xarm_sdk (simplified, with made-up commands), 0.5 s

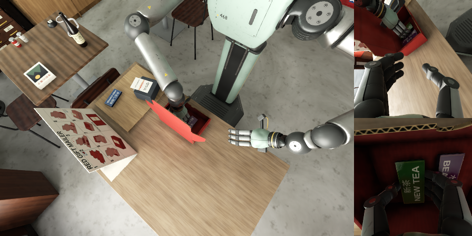R 493 -23 21, 0 0 -100, -3 100 0, 49, tips 0 -36 145, 23 31 147, 0 31 146, -23 31 147. L 439 270 173, 19 -72 -67, -70 38 -61, 40, tips 0 30 145, 23 -28 147, 0 -28 146, -23 -28 147. Base. Camera 729 229 894, -24 -28 -93, -64 77 -6
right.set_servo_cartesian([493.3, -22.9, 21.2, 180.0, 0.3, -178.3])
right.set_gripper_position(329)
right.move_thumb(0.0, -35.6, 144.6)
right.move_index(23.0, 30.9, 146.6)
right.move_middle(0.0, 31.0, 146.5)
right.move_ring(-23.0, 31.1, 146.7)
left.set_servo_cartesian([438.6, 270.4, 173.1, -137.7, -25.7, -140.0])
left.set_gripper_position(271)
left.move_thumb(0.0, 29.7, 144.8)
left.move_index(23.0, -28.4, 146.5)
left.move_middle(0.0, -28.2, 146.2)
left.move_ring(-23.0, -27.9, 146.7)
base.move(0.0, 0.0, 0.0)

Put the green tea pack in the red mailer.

right.set_servo_cartesian([493.3, -23.1, 21.2, 179.9, 0.3, -178.3])
right.set_gripper_position(445)
right.move_thumb(0.0, -45.3, 144.4)
right.move_index(23.0, 41.0, 146.8)
right.move_middle(0.0, 41.1, 146.7)
right.move_ring(-23.0, 41.1, 146.9)
left.set_servo_cartesian([438.4, 270.4, 173.2, -137.8, -25.6, -140.0])
left.set_gripper_position(269)
left.move_thumb(0.0, 29.9, 144.8)
left.move_index(23.0, -28.2, 146.5)
left.move_middle(0.0, -28.3, 146.2)
left.move_ring(-23.0, -27.7, 146.7)
